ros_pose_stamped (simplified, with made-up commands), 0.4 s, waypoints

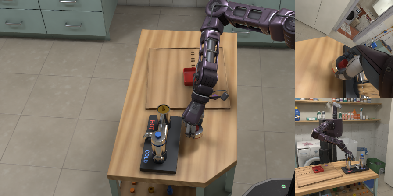R 423 -177 78, 0 0 -100, 81 59 0, 43, tips 13 9 105, 20 65 105, 5 64 105, -8 34 49, -18 33 45. Base. Camera 885 755 1319, -21 -67 -72, -93 35 -6
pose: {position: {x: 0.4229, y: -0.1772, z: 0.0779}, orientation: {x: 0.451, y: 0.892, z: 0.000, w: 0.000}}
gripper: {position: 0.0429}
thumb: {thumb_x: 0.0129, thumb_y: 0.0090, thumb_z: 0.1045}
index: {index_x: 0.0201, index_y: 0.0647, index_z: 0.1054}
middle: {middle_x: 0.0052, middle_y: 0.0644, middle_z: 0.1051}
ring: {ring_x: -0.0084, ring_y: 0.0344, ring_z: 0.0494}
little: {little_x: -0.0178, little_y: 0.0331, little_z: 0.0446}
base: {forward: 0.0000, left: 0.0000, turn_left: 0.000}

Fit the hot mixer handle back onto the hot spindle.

pose: {position: {x: 0.4572, y: -0.2248, z: 0.1593}, orientation: {x: 0.494, y: 0.869, z: 0.001, w: 0.000}}
gripper: {position: 0.0283}
thumb: {thumb_x: 0.0145, thumb_y: 0.0346, thumb_z: 0.0996}
index: {index_x: 0.0189, index_y: 0.0514, index_z: 0.1024}
middle: {middle_x: 0.0050, middle_y: 0.0510, middle_z: 0.1011}
ring: {ring_x: -0.0084, ring_y: 0.0357, ring_z: 0.0471}
little: {little_x: -0.0179, little_y: 0.0341, little_z: 0.0433}
